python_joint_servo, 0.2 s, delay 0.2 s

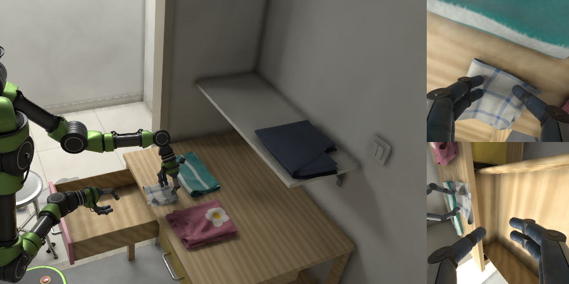R joints -52 -21 107 85 45 97, 444 -3 774, 76 10 -64, -63 -8 -77, 36, tips 0 -27 146, 12 26 147, -12 26 147. L joints -15 41 52 34 -74 115, 696 -3 781, 0 3 -100, 26 -97 -3, 43, tips 0 31 145, 12 -30 147, -12 -30 147. Torso joints 547. Base. Camera 53 -1356 2104, 43 69 -58, 88 -46 10
right.servo_j([-0.914, -0.363, 1.859, 1.484, 0.791, 1.686])
right.gripper.move(0.036)
right.move_thumb(0.000, -0.027, 0.146)
right.move_index(0.012, 0.026, 0.147)
right.move_middle(-0.012, 0.026, 0.147)
left.servo_j([-0.265, 0.708, 0.910, 0.592, -1.283, 2.016])
left.gripper.move(0.043)
left.move_thumb(0.000, 0.031, 0.145)
left.move_index(0.012, -0.030, 0.147)
left.move_middle(-0.012, -0.030, 0.147)
torso.move(0.547)
base.move(0.000, 0.000, 0.000)

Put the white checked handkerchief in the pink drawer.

right.servo_j([-0.811, -0.288, 1.728, 1.333, 0.735, 1.835])
right.gripper.move(0.037)
right.move_middle(-0.012, 0.025, 0.147)
left.servo_j([-0.265, 0.709, 0.883, 0.596, -1.262, 2.000])
left.gripper.move(0.044)
left.move_thumb(0.000, 0.032, 0.146)
left.move_index(0.012, -0.029, 0.147)
left.move_middle(-0.012, -0.029, 0.147)
